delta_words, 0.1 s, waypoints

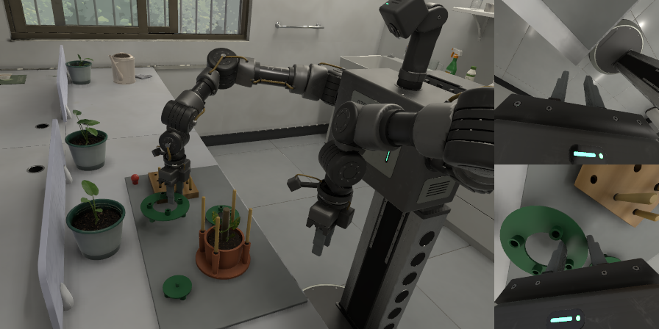R -179 688 966, 0 100 0, 41 0 91, 38. L 208 526 594, 0 100 0, 60 0 80, 30. Base. Camera 773, 4 49 87, 100 -8 0

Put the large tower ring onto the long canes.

R right 30 up 113 near 23 cw 1 close 6 L right 1 B501500500
